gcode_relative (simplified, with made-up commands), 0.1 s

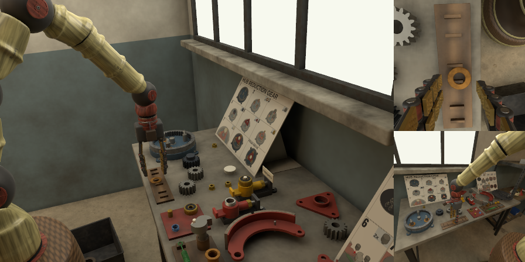R 529 85 862, -2 0 -100, -92 38 1, 53. Camera 21 -829 1432, 57 73 -39, 76 -64 -8

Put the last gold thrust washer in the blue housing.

G91 G1 X0.2 Y0.4 Z-6.8
